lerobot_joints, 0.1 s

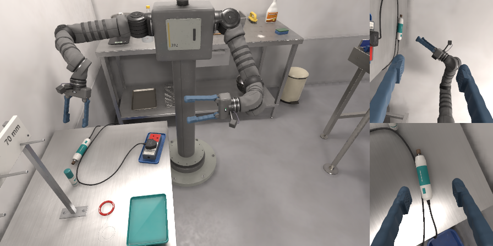R joints 80 81 -85 114 -145 91 21, 517 -501 158, 38 -24 -89, -21 -96 17, 71. L joints 41 21 -26 83 -94 84 2, 588 4 255, 0 -100 -8, 0 -8 100, 90. Camera 1264 -26 783, -75 1 -66, 3 100 -2
{"right_j1.pos": 80.2, "right_j2.pos": 80.8, "right_j3.pos": -84.9, "right_j4.pos": 114.3, "right_j5.pos": -145.4, "right_j6.pos": 91.0, "right_j7.pos": 20.7, "right_grip.pos": 57, "left_j1.pos": 40.7, "left_j2.pos": 20.7, "left_j3.pos": -25.5, "left_j4.pos": 83.2, "left_j5.pos": -93.7, "left_j6.pos": 84.1, "left_j7.pos": 1.7, "left_grip.pos": 73}

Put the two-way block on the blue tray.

{"done": true}
